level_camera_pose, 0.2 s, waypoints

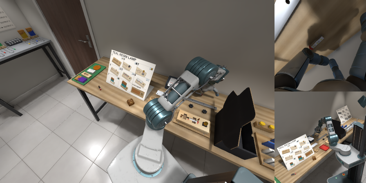R 531 645 603, 20 91 36, 44 -41 80, 12, tips 0 17 138, 115 0 144, 0 48 161, -114 0 144. Base. Camera 699, 0 74 67, 100 0 0
R633661401520591536544459580012t500500500i500500500m500500500r500500500 B500500500

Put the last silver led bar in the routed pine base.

R633661401512597523547474584008i504500498m500495498r496500498
